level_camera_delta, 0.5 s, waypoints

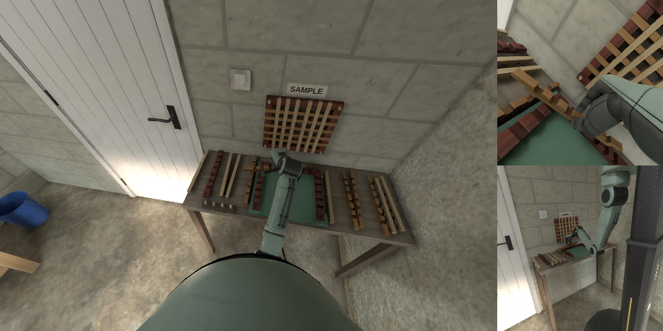R 134 708 609, 5 97 25, -7 -24 97, 2, tips 20 41 148, 21 71 150, 8 53 76, -13 51 68. Base. Head 1 49. Camera 796, 0 76 66, 100 0 0

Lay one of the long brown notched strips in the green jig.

R578508494505533498498t501510497i502490497m500500500r500500501 B500500499 E500501
